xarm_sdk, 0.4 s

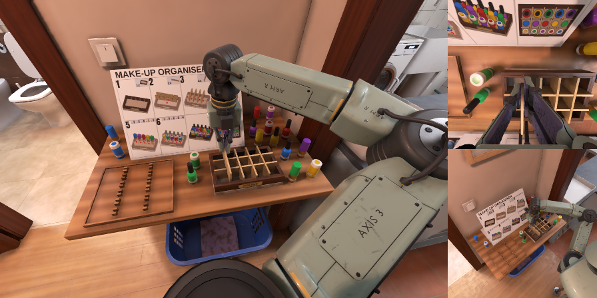R 645 7 94, 0 0 -100, 20 -98 0, 4. Base. Camera 238 1 476, 72 1 -70, 1 -100 0
arm.set_servo_cartesian([645.3, 6.7, 94.2, 180.0, -0.1, 11.5])
arm.set_gripper_position(28)
base.move(0.0, 0.0, 0.0)

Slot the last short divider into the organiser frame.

arm.set_servo_cartesian([645.4, 6.7, 87.9, 180.0, -0.1, 11.5])
arm.set_gripper_position(0)
base.move(-0.1, 0.1, 0.0)
